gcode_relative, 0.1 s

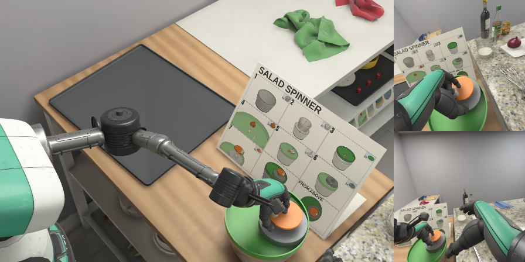R 479 -304 1244, 38 69 -62, 92 -20 35, 96, tips 15 -12 123, 21 106 124, 4 106 125, -13 107 122, -28 104 102. L 578 -121 1065, 16 -29 -94, -90 -43 -2, 28, tips 15 -17 124, 16 -76 125, 6 -44 74, -10 -40 66, -21 -39 59. Base. Camera 149 -546 2035, 30 58 -76, 90 -44 1

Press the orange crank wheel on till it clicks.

T2 G91 G1 X0.6 Y0.2 Z-1.8 A0.0 B0.0 C0.0 S27.6
